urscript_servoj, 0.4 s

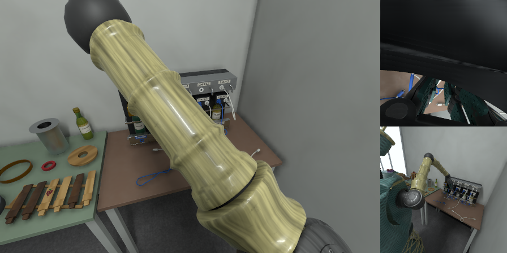R joints 125 -6 -30 83 0 -46 10, 823 -516 246, -9 -45 -89, -39 -81 45, 14. Torso joints 639. Base. Head -42 37. Camera 113 -58 761, 59 -54 -60, -67 -74 0
servoj([2.1807, -0.1029, -0.5250, 1.4504, 0.0058, -0.7951, 0.1779])
rq_move(222)
set_torso([0.639])
set_base([0.000, 0.000, 0.0000])
set_head([-0.7344, 0.6458])

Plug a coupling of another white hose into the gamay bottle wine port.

servoj([2.1771, -0.0958, -0.5248, 1.4244, 0.0055, -0.8122, 0.1750])
rq_move(255)
set_base([0.000, 0.000, 0.0003])
set_head([-0.7317, 0.6459])
